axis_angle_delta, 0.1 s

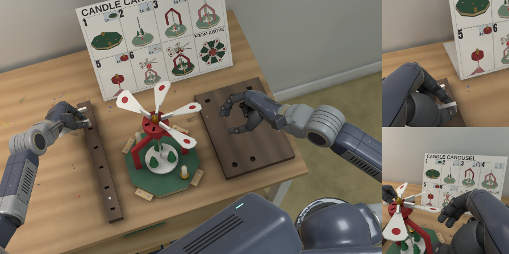R 430 -162 266, 10 67 -74, 99 0 14, 29, tips 15 25 124, 24 69 125, 6 69 125, -10 40 66, -21 39 59. L 653 179 68, -1 -55 -83, -100 0 1, 0, tips 15 -37 124, 16 -54 126, 6 -44 67, -10 -40 60, -21 -40 54. Base. Camera -37 88 1307, 42 -14 -90, -32 -95 -1

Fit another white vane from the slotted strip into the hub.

right position: 0.0 0.0 0.0; gripper: 3.0; thumb: 0.0 0.0 0.0; index: 0.0 0.0 0.0; middle: 0.0 0.0 0.0; ring: 0.0 0.0 0.0; little: 0.0 0.0 -0.1
left position: -1.7 -0.4 4.8; rotation: 0.45 0.89 0.00 3.6; thumb: 0.1 -0.7 -0.2; index: 0.1 0.7 -0.2; middle: 0.0 -0.1 -0.1; ring: 0.0 0.0 -0.1; little: 0.0 0.0 -0.1
